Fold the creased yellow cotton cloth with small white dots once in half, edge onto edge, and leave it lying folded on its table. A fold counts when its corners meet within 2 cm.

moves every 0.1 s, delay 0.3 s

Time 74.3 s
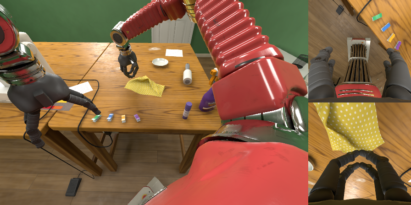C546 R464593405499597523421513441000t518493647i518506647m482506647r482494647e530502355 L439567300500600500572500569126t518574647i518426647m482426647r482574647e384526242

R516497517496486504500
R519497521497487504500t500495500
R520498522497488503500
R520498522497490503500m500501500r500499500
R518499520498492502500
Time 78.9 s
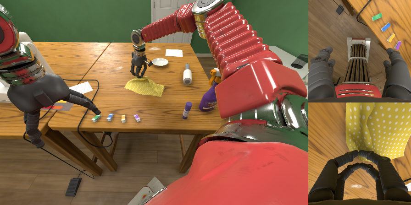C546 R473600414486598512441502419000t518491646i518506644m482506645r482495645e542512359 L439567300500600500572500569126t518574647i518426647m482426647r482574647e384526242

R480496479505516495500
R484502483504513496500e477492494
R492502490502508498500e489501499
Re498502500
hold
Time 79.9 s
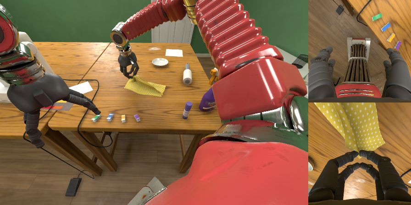C546 R464594404500597523420514441000t518491646i518506645m482507645r482494645e530503355 L439567300500600500572500569126t518574647i518426647m482426647r482574647e384526242

hold
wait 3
R495505494501502499500e495506502
R490511490502504499500e490510503
R489514490502504499500e487508501
R492512493501504499500e489508501
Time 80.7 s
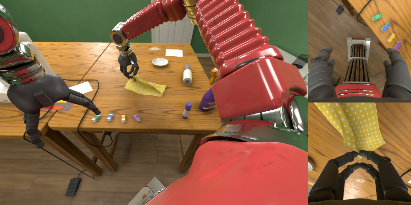C546 R464594404500597523420514441000t518491646i518506645m482507645r482494645e530503355 L439567300500600500572500569126t518574647i518426647m482426647r482574647e384526242

R495509495501503499500e493509502
R497508496501502499500e496510503
R498505497t500500499i500501500m500500499r500500499
R498501498t500499500i500503501m500502500r500497500
R498498498t500494501i500509502m500508501r500491501
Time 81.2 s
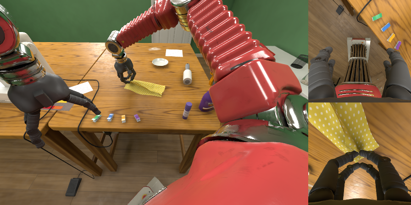C546 R459601401504597525417517447000t518491646i518506645m482507645r482494645e526508356 L439567300500600500572500569126t518574647i518426647m482426647r482574647e384526242

R498498497t500490502i500512502m500512502r500488502
R496497496t500488501i500513501m500513501r500487501e500504501
R495497496t500490500i500510500m500511500r500490500e500506502
R497497497r500494500
hold
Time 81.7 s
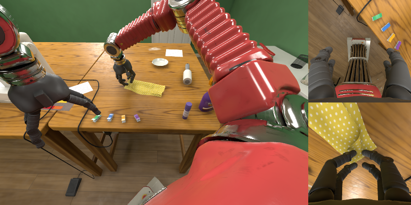C546 R458602400504597526417517447016t518484647i518516646m482516646r482484646e524509356 L439567300500600500572500569126t518574647i518426647m482426647r482574647e384526242

hold
hold
R502493500499500499500
R505487499498499498500
R511481499497498497500
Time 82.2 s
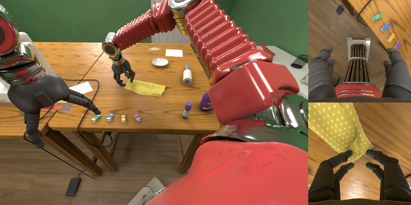C546 R457601399504597525417517447032t518476646i518523646m482524646r482477646e524511357 L439567300500600500572500569126t518574647i518426647m482426647r482574647e384526242

R519480499495497495500
R527483500494497494500
R531490500494497494500
R526499500495496494500
R518506499495497495500
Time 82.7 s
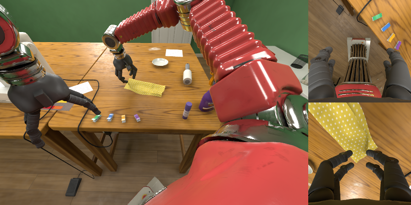C546 R464594399510598519420519443032t518476646i518524646m482524646r482477646e529507357 L439567300500600500572500569126t518574647i518426647m482426647r482574647e384526242

R509507499497498496500
hold
hold
hold
R501498499
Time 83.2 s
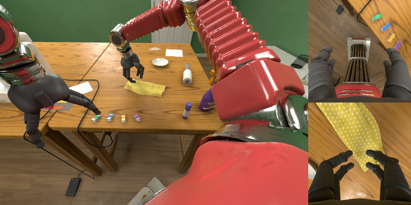C546 R472596399516598513424521438032t518476646i518524646m482524646r482477646e532508357 L439567300500600500572500569126t518574647i518426647m482426647r482574647e384526242

hold
R499500499498499502500t500503500i500498500m500498500r500502500
R496505499496498504500t500506500i500496500m500494500r500504500
R495509498494497507500t500505500i500496500m500491500
R495512498493496508500t500505500i500496500m500496500r500504500
R496511498493495508500t500505500i500496500m500496500r500504500e511517506
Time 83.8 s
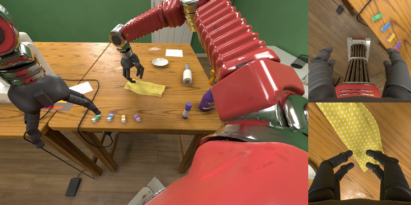C546 R471596398515598512425519437030t518477646i518523646m482523646r482478646e532508357 L439567300500600500572500569126t518574647i518426647m482426647r482574647e384526242

R497511498494496507500i500496500m500497500r500504500
R499510499495497506500t501500500i500499500m500499500r500501500
R500508499t500503499i500495499m500495499r500505499
R499504499
R498501498t500501499i500498499m500498499r500502499
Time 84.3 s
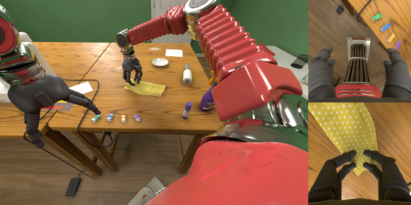C546 R469602397502600501428502431016t518485646i518517646m482516646r482483646e535515360 L439567300500600500572500569126t518574647i518426647m482426647r482574647e384526242

R498499497t500495501i500504501m500505501r500496501
R498499497t500492501i500507501m500508501r500493501
R498498497t500496501i500504501m500505501r500495501
R498498497t500495500i500505500m500506500r500494500
R498498496t500498500i500503500m500503500r500497500
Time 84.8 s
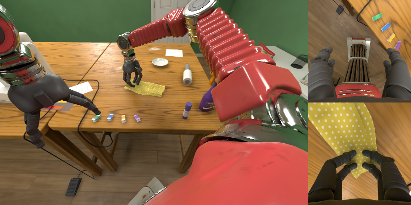C546 R468605397500600500428500430016t518484646i518516646m482515646r482485646e536517360 L439567300500600500572500569126t518574647i518426647m482426647r482574647e384526242

Rt500495500i500506500m500506500r500495500
R498499497t500498500i500503500m500503500r500498500
R498499497t500495500i500505500m500505500r500495500
R498498496t500498500i500502500m500502500r500497500
R498498497t500495500i500505500m500505500r500494500
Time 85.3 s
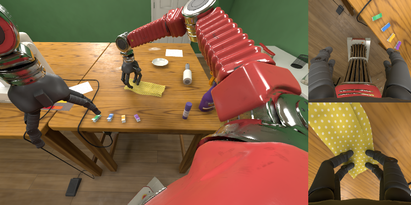C546 R467604396500600500428500430030t518477647i518523646m482523646r482477646e535517360 L439567300500600500572500569126t518574647i518426647m482426647r482574647e384526242

R498498497t500498500i500503500m500503500r500497500
R498499497t500495500i500505500m500505500r500495500
R498498497t500498500i500502500m500502500r500498500
R498498497t500495500i500505500m500505500r500495500
R498498497t500493500i500507500m500507500r500493500
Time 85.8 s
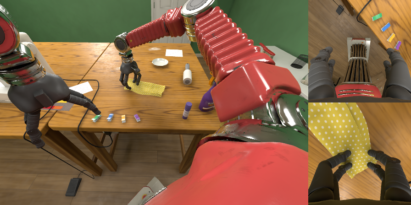C546 R465604394500600500428500430041t518471647i518528646m482528646r482471646e534516360 L439567300500600500572500569126t518574647i518426647m482426647r482574647e384526242

Rt500493500i500508500m500508500r500492500
Rr500495500
hold
Rt500499500
R501496499t500501500i500499500m500499500
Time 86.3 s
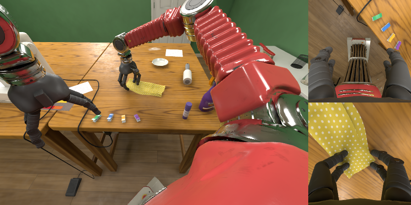C546 R464604393500600500428500430057t518463647i518536647m482536646r482464646e533516360 L439567300500600500572500569126t518574647i518426647m482426647r482574647e384526242

R501490499i500499500m500499500
R502482497
R504473493
R507464487e516483496
R511457480e521480495
R514454473e526478493
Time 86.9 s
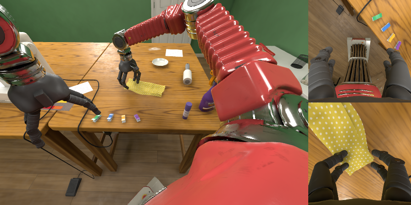C546 R465598392500600500428500430058t518463647i518537647m482537646r482463646e535513359 L439567300500600500572500569126t518574647i518426647m482426647r482574647e384526242

R516454468
R516459467
R515465470
R511475477
R506487488
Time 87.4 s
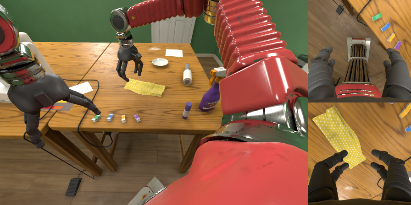C546 R470579381500600500428500430058t518463647i518537647m482537646r482463646e546504356 L439567300500600500572500569126t518574647i518426647m482426647r482574647e384526242

hold
R501499500
hold
hold
hold
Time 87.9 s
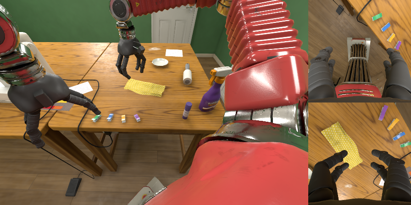C546 R474571373500600500428500430058t518463647i518537647m482537646r482463646e553498353 L439567300500600500572500569126t518574647i518426647m482426647r482574647e384526242

hold
hold
hold
hold
hold
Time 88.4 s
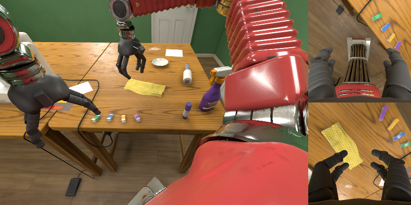C546 R474571373500600500428500430058t518463647i518537647m482537646r482463646e553499353 L439567300500600500572500569126t518574647i518426647m482426647r482574647e384526242

hold
hold
hold
hold
hold
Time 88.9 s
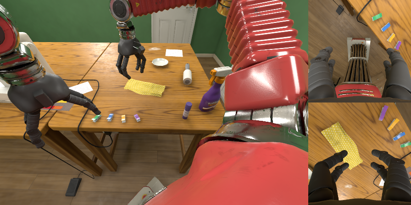C546 R474571373500600500428500430058t518463647i518537647m482537646r482463646e553499353 L439567300500600500572500569126t518574647i518426647m482426647r482574647e384526242

done
